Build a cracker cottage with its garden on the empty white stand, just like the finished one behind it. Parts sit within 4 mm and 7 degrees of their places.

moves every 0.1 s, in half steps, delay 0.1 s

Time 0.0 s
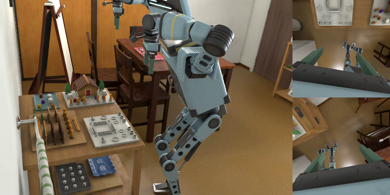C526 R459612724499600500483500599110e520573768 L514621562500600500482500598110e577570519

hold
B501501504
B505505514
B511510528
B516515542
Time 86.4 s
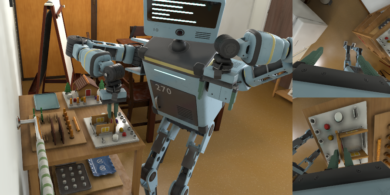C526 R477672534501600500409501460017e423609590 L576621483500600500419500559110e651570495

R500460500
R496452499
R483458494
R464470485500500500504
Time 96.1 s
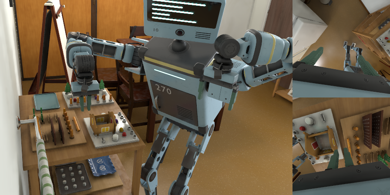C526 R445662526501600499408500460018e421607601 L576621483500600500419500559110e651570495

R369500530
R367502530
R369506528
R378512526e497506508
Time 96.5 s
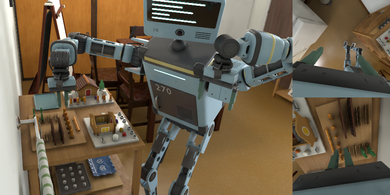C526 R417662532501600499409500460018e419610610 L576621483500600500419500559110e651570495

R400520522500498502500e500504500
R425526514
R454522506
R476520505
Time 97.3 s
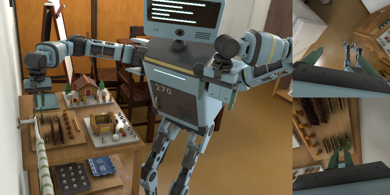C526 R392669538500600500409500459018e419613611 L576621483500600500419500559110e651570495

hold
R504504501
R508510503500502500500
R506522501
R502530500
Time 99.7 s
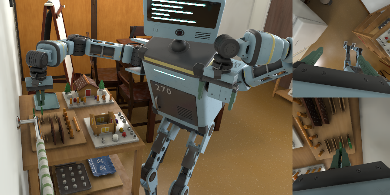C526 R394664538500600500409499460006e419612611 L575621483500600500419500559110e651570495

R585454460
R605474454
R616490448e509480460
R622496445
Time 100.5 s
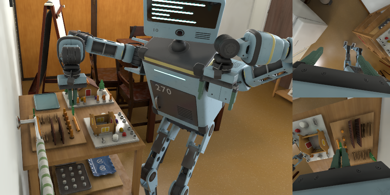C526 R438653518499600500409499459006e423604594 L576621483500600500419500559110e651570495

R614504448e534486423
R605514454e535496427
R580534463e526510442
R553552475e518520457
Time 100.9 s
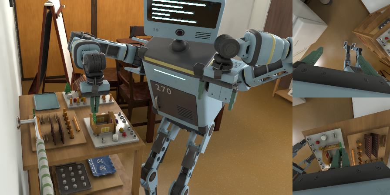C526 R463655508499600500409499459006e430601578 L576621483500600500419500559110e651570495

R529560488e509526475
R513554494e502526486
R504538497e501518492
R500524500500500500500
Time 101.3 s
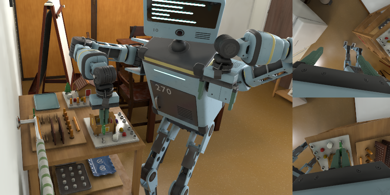C526 R471666504500600500409500459006e433606571 L576621483500600500419500559110e651570495

hold
hold
hold
hold
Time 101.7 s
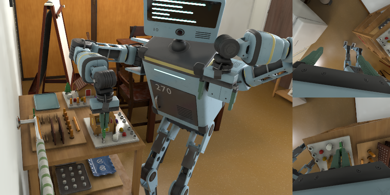C526 R471669504500600500409500459006e432607571 L576621483500600500419500559110e651570495

hold
R496504499
R494510499
R496522499
R498530500
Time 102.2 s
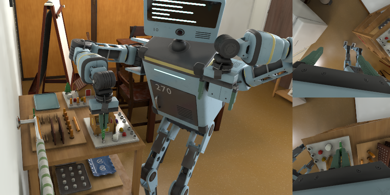C526 R470670504500600500409500459006e432608571 L576621483500600500419500559110e651570495

R500528500
R500518500
R500508498498502500500
hold
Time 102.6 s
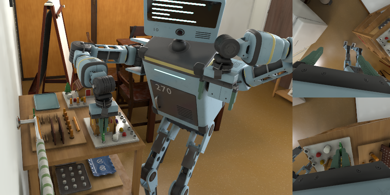C526 R470675504500600500409500459006e432611571 L576621483500600500419500559110e651570495

hold
R498500500500500500511
hold
R500500500
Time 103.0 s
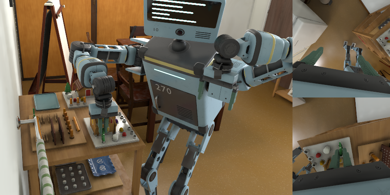C526 R470675504500600499409500460017e432611571 L576621483500600500419500559110e651570495

hold
hold
hold
hold
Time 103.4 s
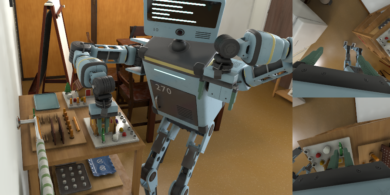C526 R470675504500600499409500460017e432611571 L576621483500600500419500559110e651570495

hold
hold
hold
R500488500
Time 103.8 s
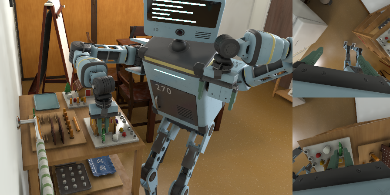C526 R470675504500600499409500460017e432611571 L576621483500600500419500559110e651570495

R500474500
R494454503
R485442506500500500503e496468517
R462444515e490472528
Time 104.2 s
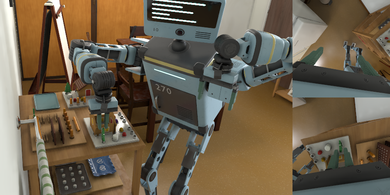C526 R469668504500600499409500460018e432609572 L576621483500600500419500559110e651570495

R437456525500500502500e480480543
R410474534e472492560
R391490543500500502500e467504571
R379496547498500502500e468510577
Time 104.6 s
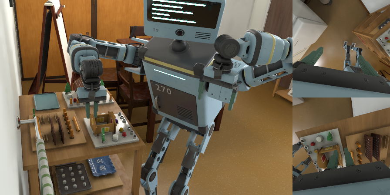C526 R454660510499600499408499460020e428604581 L576621483500600500419500559110e651570495

R373500547e473510572
R371500548500500502500e479510567
R371500548501500504500e484512559
R373502549499500504500e487512552
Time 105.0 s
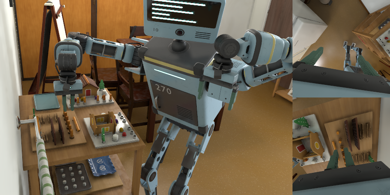C526 R427660520498600498409497460020e422606596 L576621483500600500419500559110e651570495

R373502549e492510545
R377510547498500502500e494512533
R385522544e495518521
R406532535501500504500e495520511
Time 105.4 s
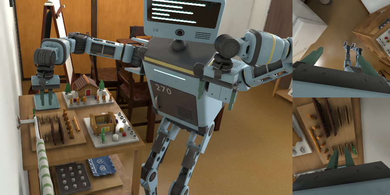C526 R400662530496600497409495459020e420609606 L576621483500600500419500559110e651570495

R431536525e499516508
R458530516
R479518507498500502500
R492516503
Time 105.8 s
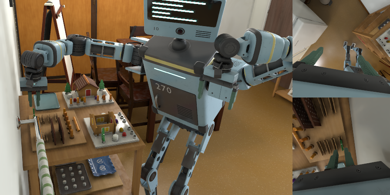C526 R386668535495600498409494459020e419612608 L576621483500600500419500559110e651569496

hold
hold
hold
hold
R502504498
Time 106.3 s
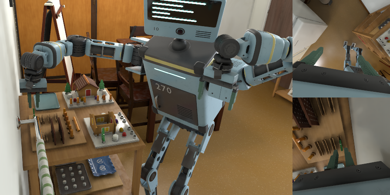C526 R386669535494600497409494459020e419613608 L576621483500600500419500559110e651569495

R500510498
R500522498
R500530500
R500528500
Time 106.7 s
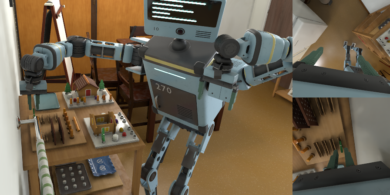C526 R386672535494600497409494459020e419614608 L576621483500600500419500559110e651569495

R500518500
R500510500
hold
hold
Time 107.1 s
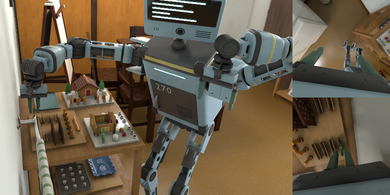C526 R386676535494600497409494459020e419616608 L576621483500600500419500559110e651569495

R500500500502500500487
hold
hold
hold
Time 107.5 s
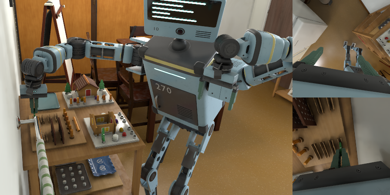C526 R386676535494600498409494459006e419616607 L576621483500600500419500559110e651569495

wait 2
R500494500
R500486500
R500480500
R502476500
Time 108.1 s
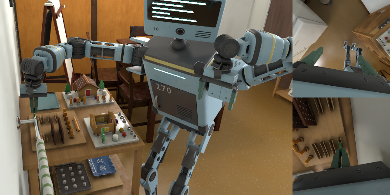C526 R386674535494600498409494459006e419615607 L576621483500600500419500559110e651569495

R504462501
R512448502
R533450508500500498500e501476520
R556464513e500480530
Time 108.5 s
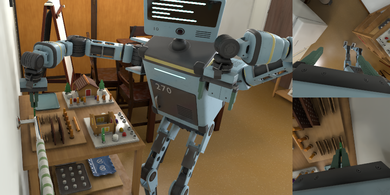C526 R387666535494600498409494459006e419613608 L576621483500600500419500559110e651569495

R583480519e497490541
R604488520502500498500e500494542
R619500526e503500538
R625498526501500496500e502496532
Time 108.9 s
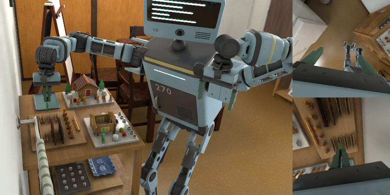C526 R404661539495600498409495459006e419610616 L576621483500600500419500559110e651570495

R627502527
R627502525501500496500
R618512524
R606522520501500496500
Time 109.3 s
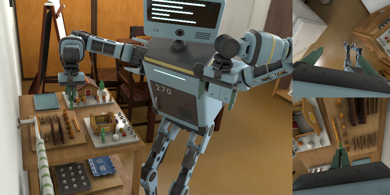C526 R431661545497600499409497459006e420610622 L576621483500600500419500559110e651570495

R581532515
R556536511
R531530504502500498500
R514518502
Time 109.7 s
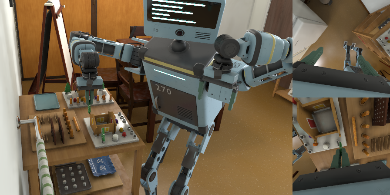C526 R449667548499600499409499459006e419611620 L576621483500600500419500559110e651570495

R504508499
hold
hold
R500500500
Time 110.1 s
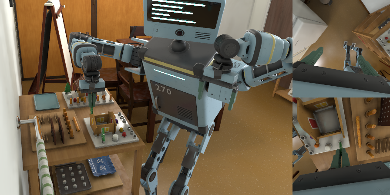C526 R450669549500600500409500459006e419612619 L576621483500600500419500559110e651570495

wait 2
R502504502500500498500
R504510501e500496500
R504522499
R500528500
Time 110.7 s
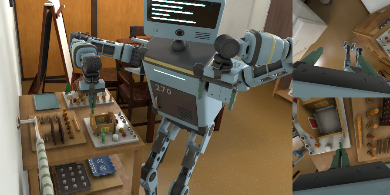C526 R451671549501600500409501459006e419612620 L576621483500600500419500559110e651570495

R500526500
R500516500
R500508500
hold
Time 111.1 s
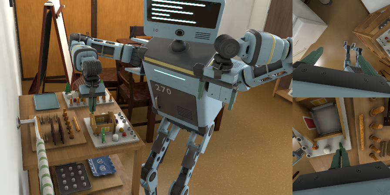C526 R451675549501600500409501459006e419613619 L576621483500600500419500559110e651570495

hold
hold
R500502500500500500511
hold
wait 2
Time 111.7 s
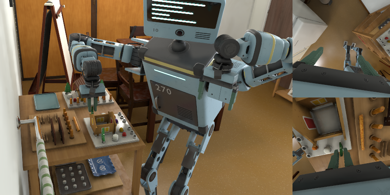C526 R451675549501600500409501459017e419613619 L576621483500600500419500559110e651570495

R500500500
hold
hold
hold
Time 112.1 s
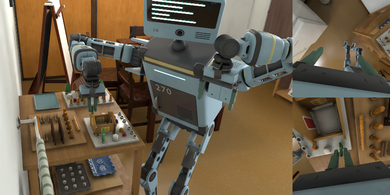C526 R451675549501600500409501459017e419614619 L576621483500600500419500559110e651570495

hold
hold
R500498500
R500490500
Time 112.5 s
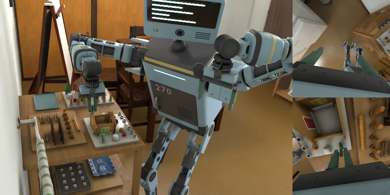C526 R451675549501600500409501459017e419614619 L576621483500600500419500559110e651570495

R500476500
R500454500
R500436500500498502500
R500432500
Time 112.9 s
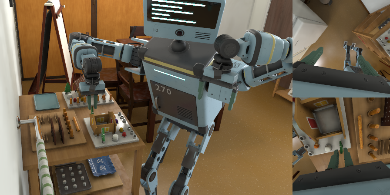C526 R451670549501600500409500459017e419612620 L576621483500600500419500559110e651570495

R500440500500500500500
R500460500e504478501
R500480502
R500492500
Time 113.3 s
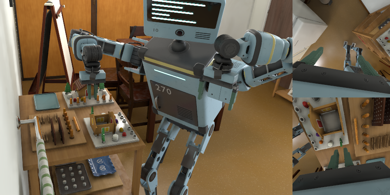C526 R451658549500600500409500459017e420607620 L576621483500600500419500559110e651570495

R500498500
hold
hold
B501502497
B504508487
